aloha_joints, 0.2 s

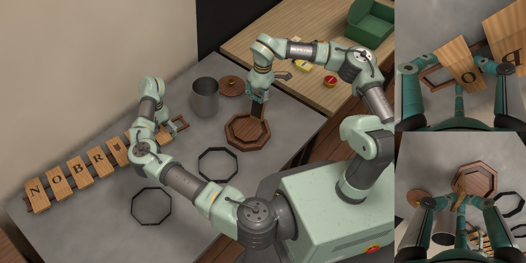R joints 100 10 -89 77 -122 116 82, 547 -9 158, 3 -2 -100, -60 80 -3, 3, tips 0 -15 146, 7 5 144, -4 5 145. L joints 81 41 -79 62 -134 112 93, 605 359 28, -2 -1 -100, -31 95 0, 79, tips 0 37 148, 44 -29 147, -44 -29 147. Torso joints 306. Base. Camera -250 421 1131, 59 -14 -80, -28 -96 -3
[1.406, 0.707, -1.378, 1.089, -2.346, 1.949, 1.618, 0.55, 0.000, 0.037, 0.148, 0.044, -0.029, 0.147, -0.044, -0.029, 0.147, 1.739, 0.172, -1.560, 1.341, -2.134, 2.031, 1.423, 0.02, 0.000, -0.015, 0.146, 0.007, 0.005, 0.144, -0.004, 0.005, 0.145, 0.306, 0.000, 0.000, 0.000]

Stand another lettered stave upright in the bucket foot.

[1.406, 0.707, -1.378, 1.090, -2.346, 1.949, 1.618, 0.45, 0.000, 0.028, 0.146, 0.043, -0.023, 0.147, -0.043, -0.024, 0.147, 1.725, 0.174, -1.561, 1.348, -2.140, 2.021, 1.434, 0.02, 0.000, 0.002, 0.137, -0.009, -0.005, 0.133, 0.013, -0.008, 0.132, 0.306, 0.000, 0.000, 0.000]
